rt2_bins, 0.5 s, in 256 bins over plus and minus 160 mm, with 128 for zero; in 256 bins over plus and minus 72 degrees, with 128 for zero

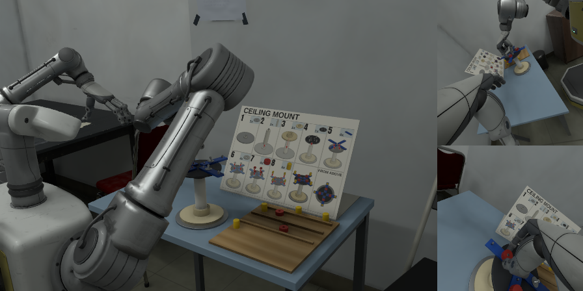R 557 76 181, 0 0 -100, 100 2 0, 7, tips 16 34 134, 18 66 135, 7 48 70, -11 45 61. L 509 448 235, 0 0 -100, -36 93 0, 104, tips 6 35 118, 25 -136 118, 7 -137 118, -12 -138 114. Base. Camera -252 -830 611, 68 66 -31, 68 -73 -5

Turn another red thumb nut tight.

0 128 128 128 128 128 119 255 129 128 128 128 128 128 128 129 127 128 130 127 128 128 128 128 128 128 0 128 128 128 128 128 128 128 128 128 128 128 128 128 128 128
